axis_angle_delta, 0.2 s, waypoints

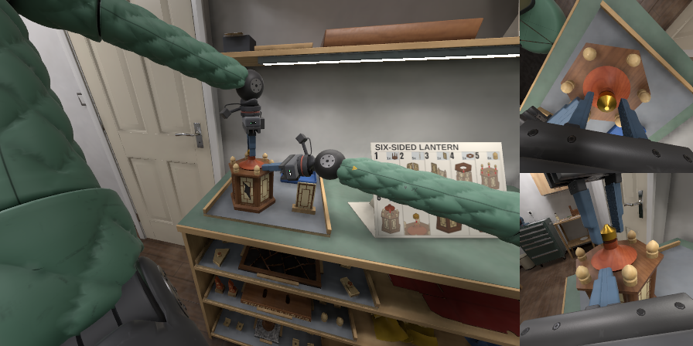R 529 445 176, -30 92 -23, 95 31 0, 0. L 524 512 223, 0 0 -100, 56 83 0, 41. Base. Camera 123 68 419, 64 64 -43, 71 -71 0

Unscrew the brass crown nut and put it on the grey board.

right position: 0.0 0.1 -0.9; rotation: -0.98 -0.20 0.08 1.6
left position: 0.0 0.1 -0.1; rotation: 0.00 0.00 -1.00 22.5
base: 0.0 0.0 0.0
